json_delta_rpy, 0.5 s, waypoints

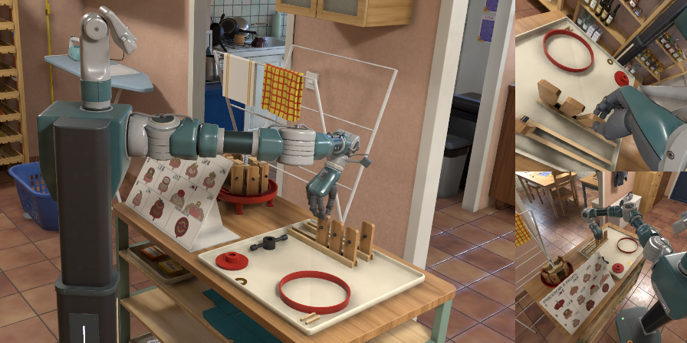R 264 -632 127, 8 -10 -99, -64 76 -13, 9, tips 15 34 125, 24 57 126, 6 58 125, -10 40 66, -21 39 60. Base. Camera -1501 -371 903, 94 -3 -35, -1 -100 5

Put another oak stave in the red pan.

{"arm": {"position": {"x": -0.2, "y": -0.2, "z": -0.1}, "grip": 0.00, "thumb": {"thumb_x": 1.0, "thumb_y": 16.2, "thumb_z": -6.0}, "index": {"index_x": -2.3, "index_y": -9.8, "index_z": -3.4}, "middle": {"middle_x": -0.9, "middle_y": -6.6, "middle_z": -2.5}, "ring": {"ring_x": 0.0, "ring_y": 0.0, "ring_z": -3.0}, "little": {"little_x": 0.0, "little_y": 0.0, "little_z": -3.0}}}
